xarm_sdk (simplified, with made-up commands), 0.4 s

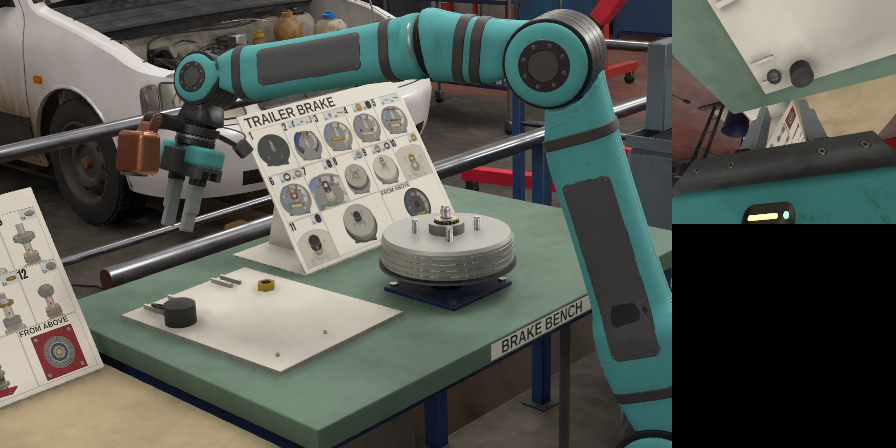R 794 156 956, 10 34 -93, -96 29 0, 40. Camera -313 1446 1466, 51 -81 -30, -85 -52 -5
arm.set_servo_cartesian([793.6, 156.0, 955.7, -179.9, 20.9, -106.8])
arm.set_gripper_position(310)

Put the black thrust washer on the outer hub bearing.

arm.set_servo_cartesian([822.0, 178.9, 879.2, -180.1, 23.6, -102.0])
